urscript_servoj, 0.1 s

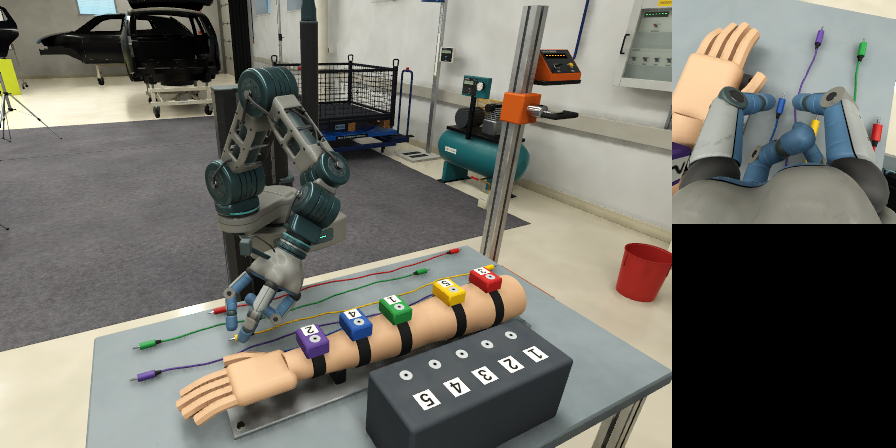R joints 53 -76 25 117 49 30 -155, 541 -216 60, 20 -62 -76, -81 33 -49, 40, tips 0 -29 158, 28 0 158, 0 31 157, 24 0 99. Torso joints 531. Base. Camera 1150 -339 552, -81 40 -42, 44 90 1
servoj([0.9303, -1.3311, 0.4430, 2.0400, 0.8513, 0.5314, -2.7109])
rq_move(191)
set_thumb([0.000, -0.029, 0.158])
set_index([0.028, 0.000, 0.158])
set_middle([0.000, 0.031, 0.157])
set_ring([0.024, 0.000, 0.099])
set_torso([0.531])
set_base([0.000, 0.000, 0.0000])

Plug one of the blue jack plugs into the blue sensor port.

servoj([0.9216, -1.3500, 0.4953, 2.0720, 0.8675, 0.4414, -2.7237])
set_index([0.028, 0.000, 0.157])
set_ring([0.023, 0.000, 0.099])
